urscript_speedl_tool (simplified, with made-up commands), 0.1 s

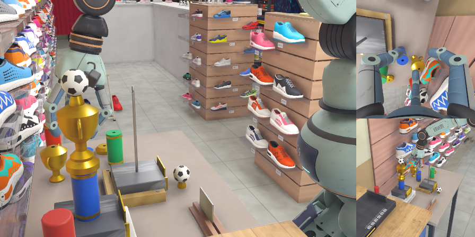R -206 258 674, -22 97 -12, -97 -21 9, 58, tips 0 -37 146, 32 18 146, -32 18 146. Base. Camera 409, 0 34 94, 100 0 0

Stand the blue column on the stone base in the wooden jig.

speedl(in_tool([-0.023, -0.001, 0.003, -0.18, -0.26, 0.62]), a=5)
rq_move(151)
set_thumb([0.000, 0.000, 0.000])
set_index([0.000, 0.000, 0.000])
set_middle([0.000, 0.000, 0.000])
set_base([0.000, 0.000, 0.00])
